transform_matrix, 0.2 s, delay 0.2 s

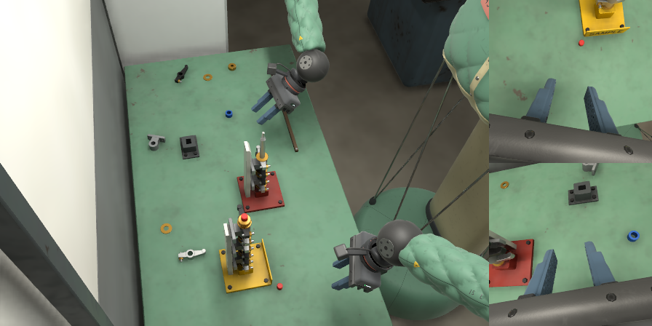R 627 -181 896, 71 8 -70, 11 -99 0, 39. L 564 349 940, 39 -15 -91, -35 -94 0, 40. Base. Camera 856 728 1981, -12 -56 -82, -98 20 0
right matrix: 0.693 0.111 0.712 0.627 0.076 -0.994 0.081 -0.181 0.717 -0.002 -0.697 0.896; gripper: 0.039
left matrix: 0.852 -0.345 0.393 0.564 -0.312 -0.939 -0.148 0.349 0.420 0.004 -0.907 0.940; gripper: 0.040
base: 0.000 0.000 0.000

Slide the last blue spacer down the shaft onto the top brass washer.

right matrix: 0.693 0.031 0.720 0.669 0.022 -1.000 0.022 -0.273 0.720 0.000 -0.694 0.835
left matrix: 0.852 -0.345 0.393 0.564 -0.312 -0.939 -0.148 0.349 0.420 0.004 -0.908 0.940
base: 0.000 0.000 -0.001
